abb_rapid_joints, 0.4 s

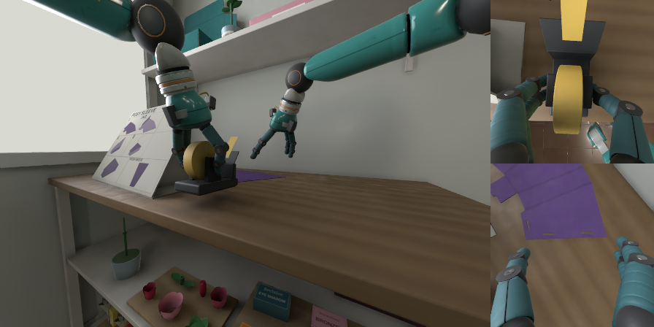R joints 130 61 -95 78 93 -56 116, 728 -162 98, 49 15 -86, 36 -93 4, 126, tips 0 -75 146, 12 74 147, -12 74 147. L joints 140 61 -100 115 -91 57 -40, 529 35 77, 33 -24 -91, -59 -80 -1, 50, tips 0 30 145, 12 -37 147, -12 -37 147. Torso joints 334. Base. Camera 181 -9 118, 99 -10 -10, -10 -99 0
T_ROB_R: MoveAbsJ [130.2,60.9,-95.2,77.8,92.9,-56.0,115.8], vmax, fine, tool0;
T_ROB_R: g_MoveTo 126.1;
T_ROB_R: Set_thumb [0.0,-74.9,145.6];
T_ROB_R: Set_index [11.5,73.6,146.7];
T_ROB_R: Set_middle [-11.5,73.6,146.7];
T_ROB_L: MoveAbsJ [140.2,60.5,-99.5,114.7,-90.6,57.0,-40.3], vmax, fine, tool0;
T_ROB_L: g_MoveTo 49.6;
T_ROB_L: Set_thumb [0.0,30.1,145.1];
T_ROB_L: Set_index [11.5,-36.7,146.8];
T_ROB_L: Set_middle [-11.5,-36.6,146.6];
Set_torso [334.0];
Set_base [0.0,0.0,0.0];

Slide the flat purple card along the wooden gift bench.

T_ROB_R: MoveAbsJ [125.3,47.5,-94.8,60.3,93.3,-52.0,111.8], vmax, fine, tool0;
T_ROB_L: MoveAbsJ [140.6,62.3,-99.2,116.1,-90.4,57.5,-40.7], vmax, fine, tool0;
T_ROB_L: g_MoveTo 34.6;
T_ROB_L: Set_thumb [0.0,-0.5,133.2];
T_ROB_L: Set_index [11.5,-11.6,140.7];
T_ROB_L: Set_middle [-11.5,-11.6,140.6];
